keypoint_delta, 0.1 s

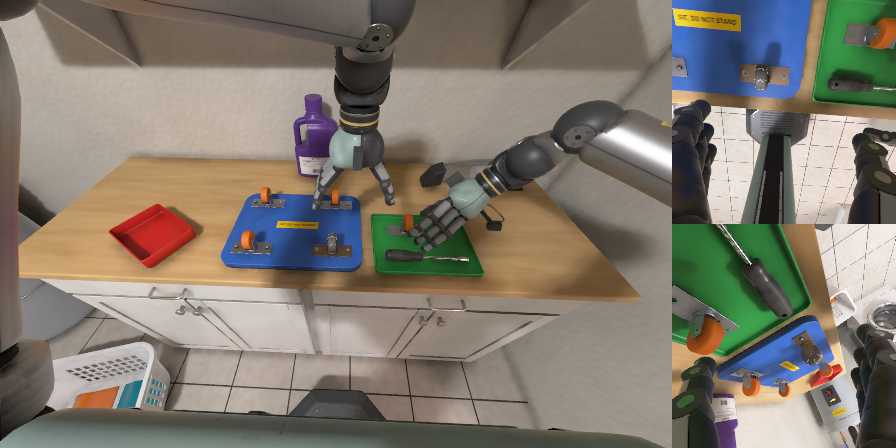R 213 404 370, -62 79 1, -39 -30 -87, 126, tips 0 -75 145, 23 74 147, 0 74 147, -23 74 147. L 34 301 349, 0 100 0, 100 0 -4, 126, tips 0 76 145, 23 -74 147, 0 -74 147, -23 -74 147. Base. Camera 540, 0 74 68, 100 0 0

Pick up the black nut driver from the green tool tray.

R469490500507504497532522482 L500500500500499500500500500 B500500500
